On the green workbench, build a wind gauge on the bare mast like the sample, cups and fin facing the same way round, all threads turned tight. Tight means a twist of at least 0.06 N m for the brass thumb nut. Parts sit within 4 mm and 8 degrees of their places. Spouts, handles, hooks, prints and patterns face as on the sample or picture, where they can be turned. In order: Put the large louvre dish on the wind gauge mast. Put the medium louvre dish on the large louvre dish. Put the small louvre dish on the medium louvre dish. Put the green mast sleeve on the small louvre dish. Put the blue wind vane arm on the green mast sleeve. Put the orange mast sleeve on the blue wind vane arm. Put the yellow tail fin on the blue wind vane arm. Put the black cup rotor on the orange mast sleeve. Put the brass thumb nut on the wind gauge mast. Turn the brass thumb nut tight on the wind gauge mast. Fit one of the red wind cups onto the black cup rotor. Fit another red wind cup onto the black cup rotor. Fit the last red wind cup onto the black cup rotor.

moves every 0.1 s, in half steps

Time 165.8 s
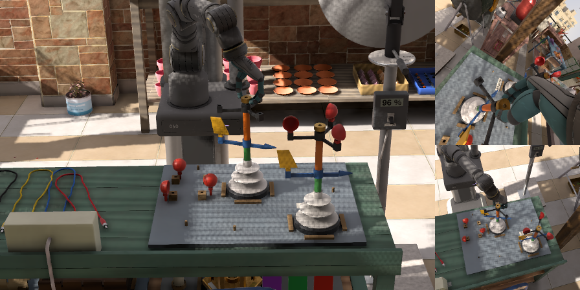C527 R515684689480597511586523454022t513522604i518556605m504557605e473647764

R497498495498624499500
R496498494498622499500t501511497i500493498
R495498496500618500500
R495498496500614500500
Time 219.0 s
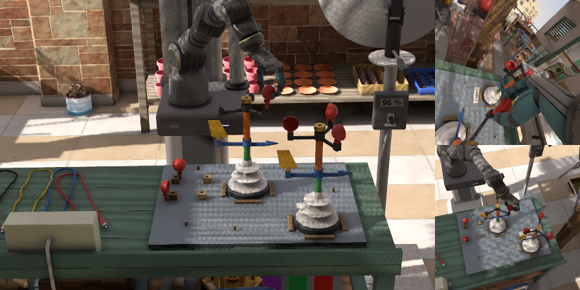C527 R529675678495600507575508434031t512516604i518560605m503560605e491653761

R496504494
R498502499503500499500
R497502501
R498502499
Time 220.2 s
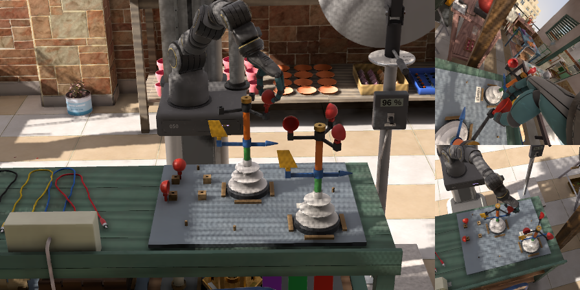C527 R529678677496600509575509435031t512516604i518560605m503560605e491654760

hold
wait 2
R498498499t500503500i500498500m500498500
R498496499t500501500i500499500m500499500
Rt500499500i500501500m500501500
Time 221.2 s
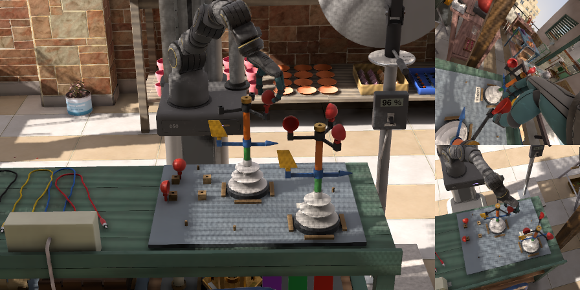C527 R529677677496600507574508434037t512513604i518563606m503563605e491653761

R496490501492510499500
hold
hold
R496498499
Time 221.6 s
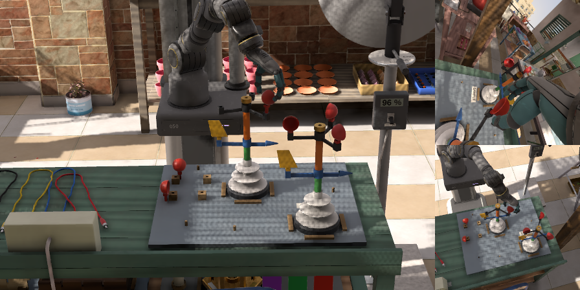C527 R528676677496600504572506430047t512509604i518569605m503569605e492650765

hold
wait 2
R500500500499504502500t500506500i500495500m500495500
R500500500499508502500
R500500500499508502500i500495500m500495500
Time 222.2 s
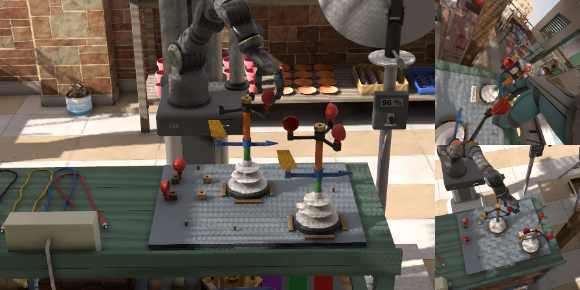C527 R529676677496600504570506429040t512513605i518566606m503565605e492650765

R498500499t500505500i500494500m500495500
Ri500495500m500495500
Rt500504500i500494500m500495500
Rt500504500i500499500m500495500
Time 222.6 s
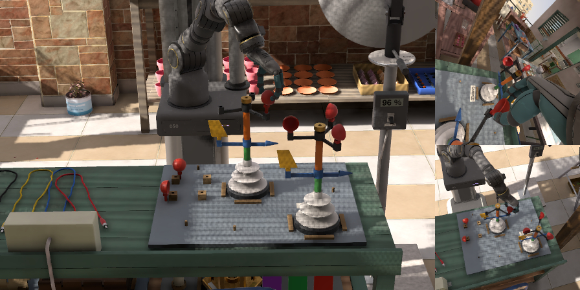C527 R529677677495600504569506428031t512517605i518560606m503560605e493650765

Rt500499500m500495500
R496498499503500499500m500494500
R497498497508500494500t501505499i500496499m500499499
R494498494512500489500t501514497i500491498m500499498
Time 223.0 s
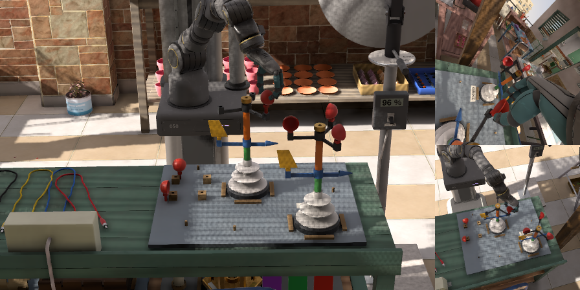C527 R529676677496600505569507428029t512516605i518560605m503555606e492651764

R492498491515502486500t501516497i500491498m500498499
R492500493513502487500t501515497i499491498m500496499
R493504496m501493498
R494508498t500513497i499491498m501492497
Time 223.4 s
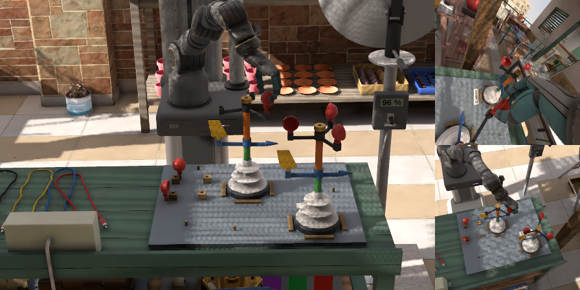C527 R528676676502599512568507427023t513521604i518557605m503557606e490655759

R497512501m501491497
R497514501t501516496i499489497
R497516501t501518495i499488497m501490497
R497518501499500504500t502521493i499487496m501489496
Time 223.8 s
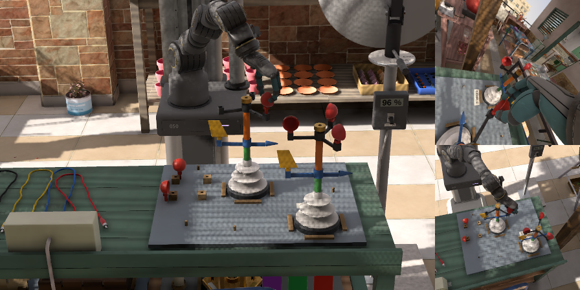C527 R528677676503599512569506428023t512521604i518556605m503557605e490654760

R497520503498500506500
R499520504496500507500t502520494
R501520504496500507500i499489496
R501522504496500507500
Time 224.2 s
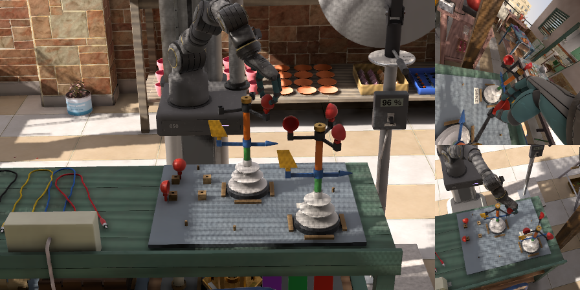C527 R528679677501600510569507428021t512522604i518554605m503558605e491651763

R501522504496498507500
R499520504496500507500
R499518502i499493498m501487496
R498518499
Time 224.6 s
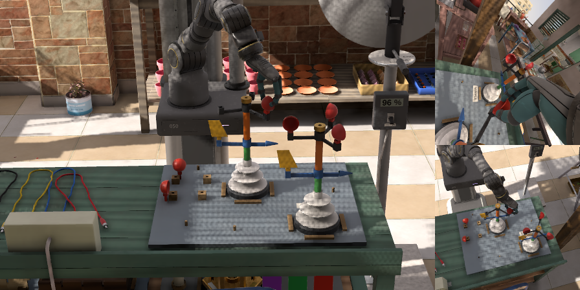C527 R528681678497600506569506428020t512522604i518551604m503559606e493649766

hold
R498512499501500503500
R502506501498500506500
R501498503493498502500
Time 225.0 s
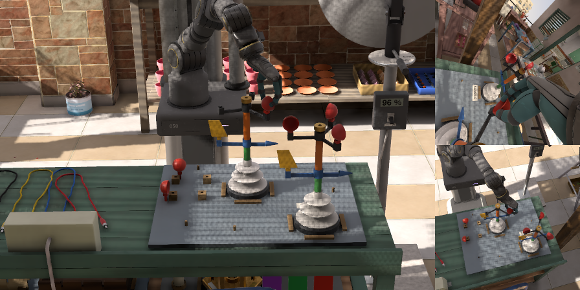C527 R528681678495600505569507427020t512523604i518551604m503559606e493649766

R499492504489500496500
R494492504488500492500
R494492504
Ri499495498m501486494
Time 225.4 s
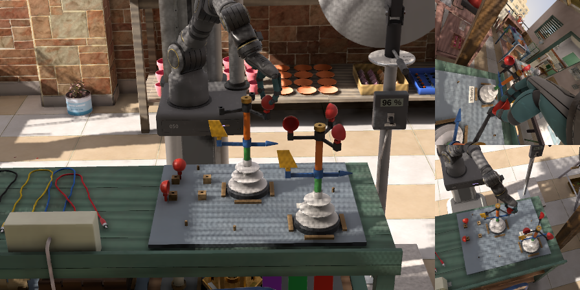C527 R528680678498600499569501427019t512523604i518551604m503558606e492645771

hold
hold
hold
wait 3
R498500499501490498500t502515496i499497500m501489496
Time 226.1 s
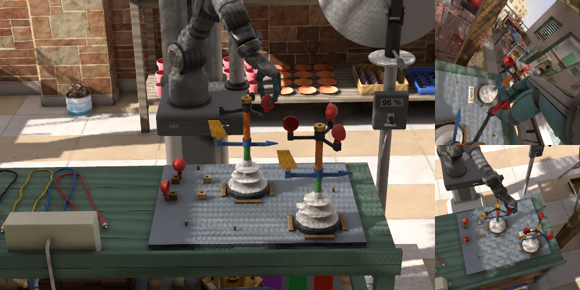C527 R528680678499600499569500428019t512523604i518551604m503558606e492645771

R498500499501480498500t502513497i499499500m501490496
R498500499500474500500t502511497
R499498502500474500500t501510497i500498499
R502498507500472500500t500509498
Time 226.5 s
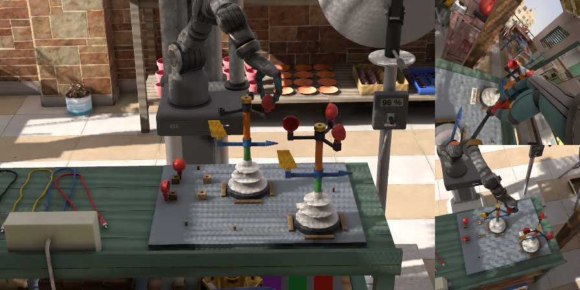C527 R528680678499600499578500438020t513523604i518553605m503558606e491646768

R506500513500468500500i500499500m501489496
R510500520500458500500t499508498
R513500525500448500500
R514500530501442498500m501490496
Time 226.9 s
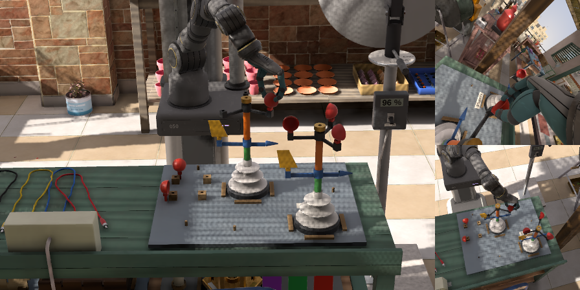C527 R530680682499600499591501458020t513522604i518553605m503558606e489648766

R512500533501440498500
R508498534501440498500
R507498536500438500500
R503498537500438500500
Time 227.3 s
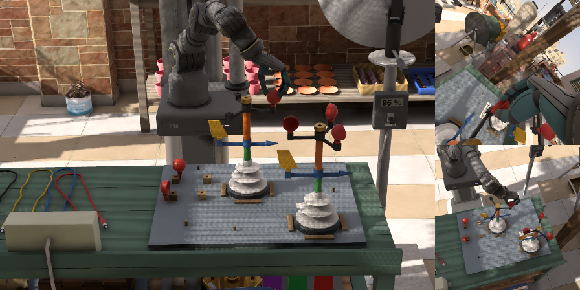C527 R532680687500600498600500491020t513522604i518553605m503557606e488652761

R499500537502440501500t498508498
R496500539502440501500
R495500536502442501500
R492500531501448498500
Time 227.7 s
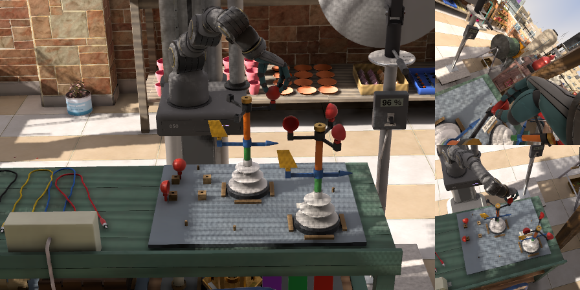C527 R532679693499600499597501524020t513522604i518553605m503557606e488659755

R490502526501460498500e500556462
R492502518500474500500
hold
R496500505
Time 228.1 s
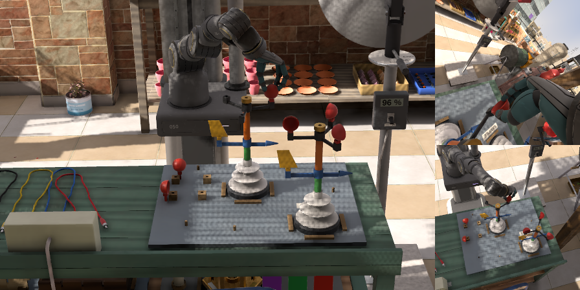C527 R531680696500600498592501538020t512522604i518553605m503557606e488666751

hold
hold
hold
hold
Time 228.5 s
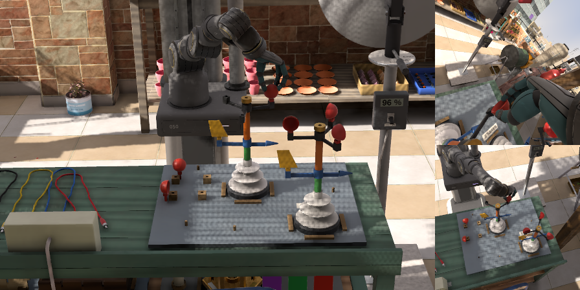C527 R531680696500600498592501538020t512522604i518553605m503557606e488666751

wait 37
Ri499500500m501491497
Rt499504500m500496499
Rt500499500i501500500m500501500
R497498501i500501500
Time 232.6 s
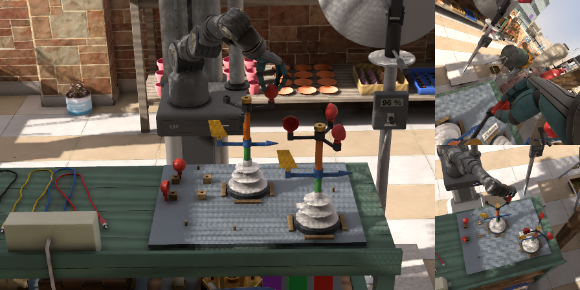C527 R531680696500600498592501538022t512521604i518553605m503558606e488666751

Rt500498500i500502500m500502500
R497496501t500498500i500503500m500502500
Rt500496500i500504500m500503500
R497496501t500491500i500513500m500508499
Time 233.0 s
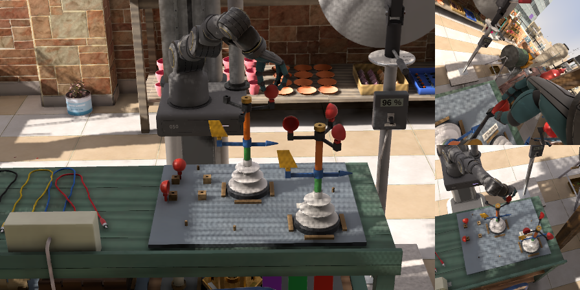C527 R531679696500600498592501538028t512518604i518557605m503561606e488666751

Rt500488500i500516500m501511499
hold
hold
hold
hold
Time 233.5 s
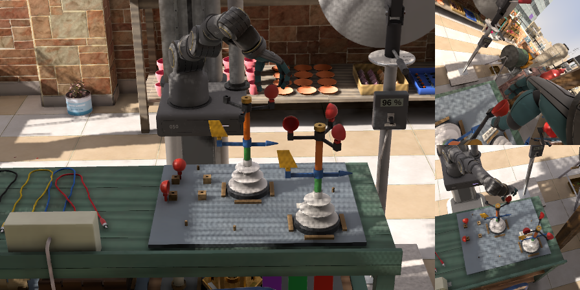C527 R531679696500600498592501538052t512507604i518572605m504572605e488666751

R497494501501500498500
R497490501e494516492
Re495518490
R497496501
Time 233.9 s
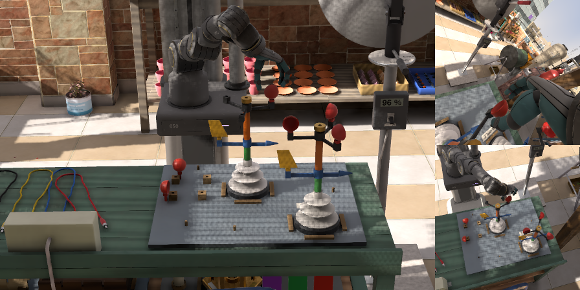C527 R531678696501600499592500538052t512507604i518572605m504572605e487667750

Re499508497
hold
hold
hold
R496498501
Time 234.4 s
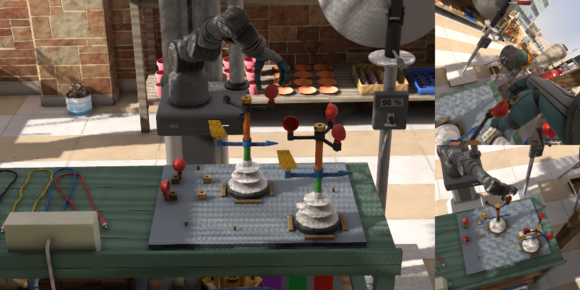C527 R531678696501600499592500538052t512507604i518572605m504572605e487668750

R491498501 B500502500
R487498500 B500505500
R483500501 B500507500
R485500500 B500507500
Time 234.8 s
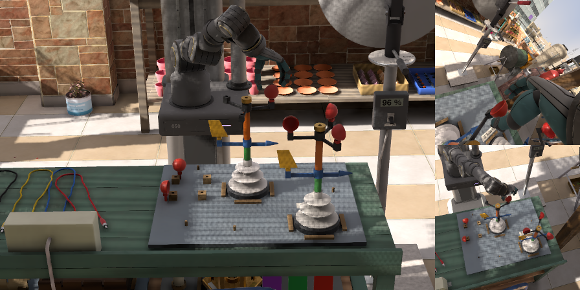C527 R531678696500600499592500538052t512507604i518572605m504572605e488670748

R487500500
hold
hold
R496498501
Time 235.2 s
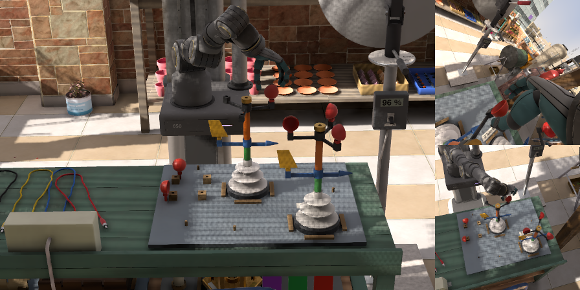C527 R531678696501600499592500538052t512507604i518572605m504572605e488672748

hold
hold
R498494499
R498488499
R497484501e508444528
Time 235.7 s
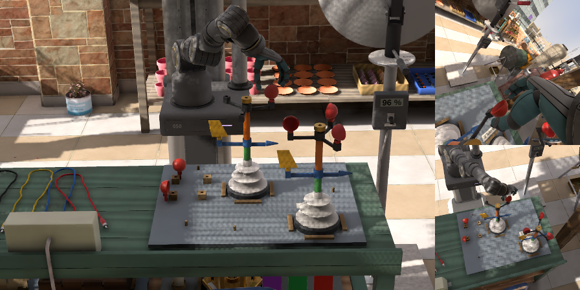C527 R531678696501600499592500538052t512507604i518572605m504572605e488670749

R497486503e507452525
hold
hold
hold
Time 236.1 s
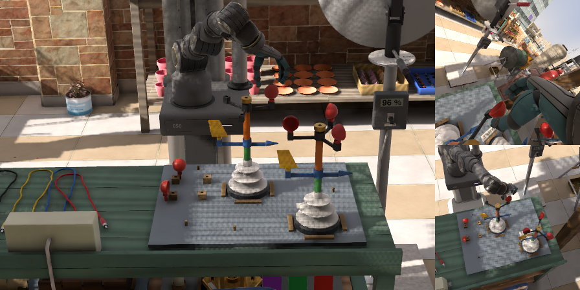C527 R531676696501600499592500538052t512507604i518572605m504572605e489664752

hold
R495498503e501484511
R492496506e502466521
R481490513e501446536
